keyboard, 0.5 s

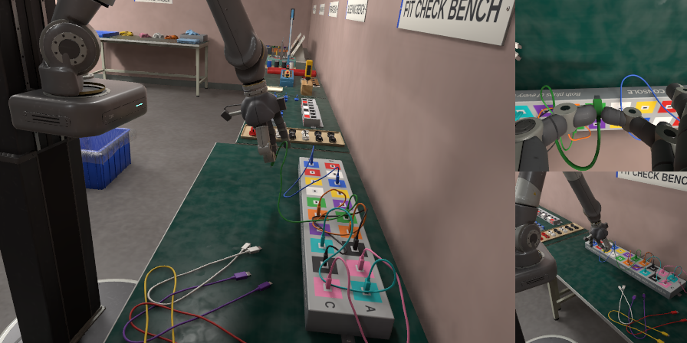R 62 364 956, 30 95 0, 15 -4 99, 5, tips 0 -18 159, 30 94 176, 0 10 160, -30 95 176. Base. Camera 1280, 2 39 92, 100 -6 0

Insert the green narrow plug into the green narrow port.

> d27 r1 s12 i1 q2 l10 x5 middle 0 2 2 ring 0 -1 0
